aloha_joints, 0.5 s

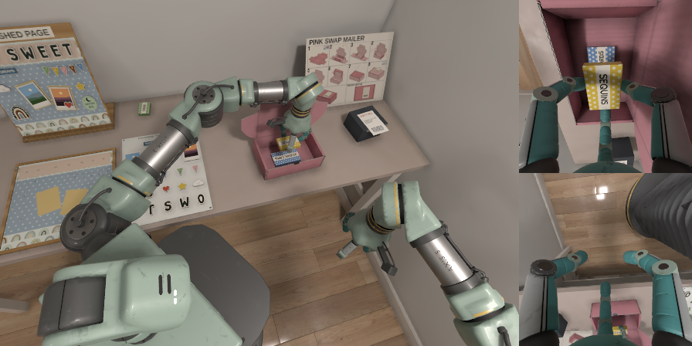R joints 111 43 -95 111 -110 115 97, 445 -201 176, -1 0 -100, -38 92 0, 61, tips 0 -38 147, 33 19 147, -33 19 147. L joints 101 15 -103 54 -112 106 93, 648 146 108, 3 3 -100, 2 100 3, 53, tips 0 32 147, 33 -19 146, -28 -16 146. Torso joints 263. Base. Camera 110 -123 822, 43 31 -85, 67 -74 7
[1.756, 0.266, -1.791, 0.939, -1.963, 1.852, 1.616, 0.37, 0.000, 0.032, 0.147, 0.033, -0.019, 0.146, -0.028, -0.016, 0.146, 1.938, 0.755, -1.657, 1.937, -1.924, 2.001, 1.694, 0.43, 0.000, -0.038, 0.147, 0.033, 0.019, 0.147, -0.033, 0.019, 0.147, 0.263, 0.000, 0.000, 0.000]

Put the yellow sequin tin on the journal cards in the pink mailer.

[1.666, 0.278, -1.780, 0.965, -1.986, 1.763, 1.680, 0.26, 0.000, 0.021, 0.143, 0.021, -0.008, 0.142, -0.021, -0.010, 0.144, 1.938, 0.755, -1.657, 1.937, -1.924, 2.001, 1.694, 0.42, 0.000, -0.038, 0.147, 0.033, 0.019, 0.146, -0.033, 0.019, 0.147, 0.263, 0.000, 0.000, 0.000]
